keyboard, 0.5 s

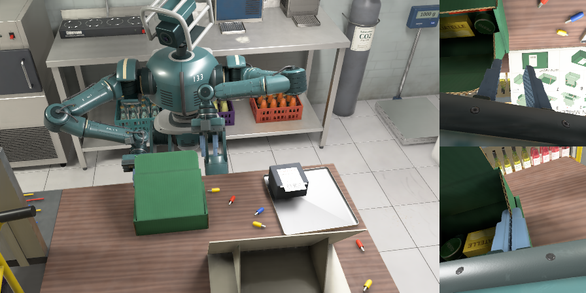R -291 1013 1005, 8 19 -98, -100 3 -7, 2. L -39 931 1075, 4 78 -62, 97 -17 -15, 31. Base. Camera 1132, 0 64 77, 100 0 0

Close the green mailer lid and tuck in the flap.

L> a36 r52 s21 i11 e31 l13 z34
